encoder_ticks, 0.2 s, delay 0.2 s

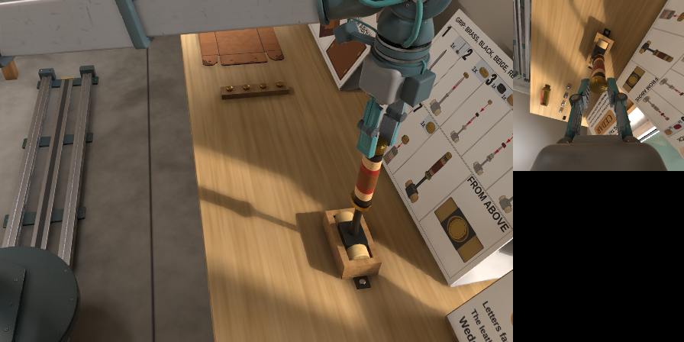R joints 22 103 202 203 0 -103 41, 829 -321 255, 0 0 -100, 89 45 0, 29. Torso joints 586. Camera 570 -795 703, 13 69 -71, 99 -17 2
2303,3221,202,203,2048,875,2510,29,586

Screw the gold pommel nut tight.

2303,3221,202,203,2048,875,2752,21,586
